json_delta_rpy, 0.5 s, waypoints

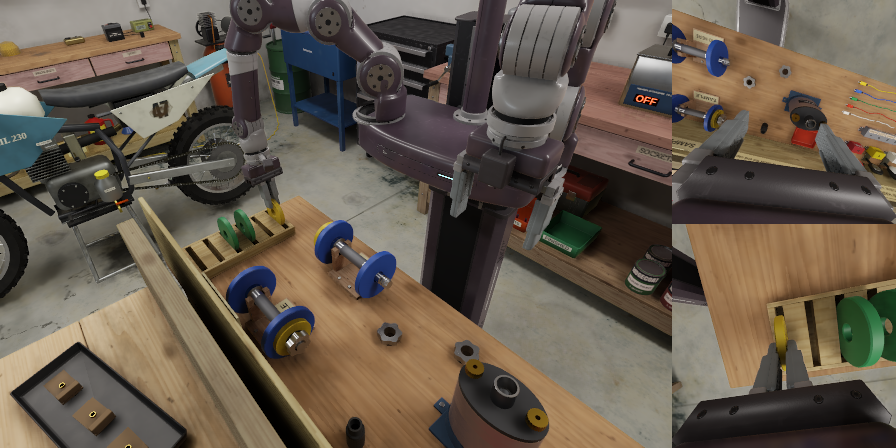R 290 -385 924, 2 24 -97, 99 -11 0, 12. L 352 250 1221, 0 0 -100, 0 100 0, 94. Base. Camera 785 401 1554, -54 -57 -62, -70 71 -5

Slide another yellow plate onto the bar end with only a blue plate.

{"right": {"position": {"x": 12.8, "y": 31.4, "z": 59.7}, "rotation": {"roll": 0.2, "pitch": -0.7, "yaw": 4.8}, "grip": 0.00}, "left": {"position": {"x": -0.3, "y": 0.1, "z": 0.1}}, "base": {"forward": -0.1, "left": -0.1, "turn_left": 0.0}}
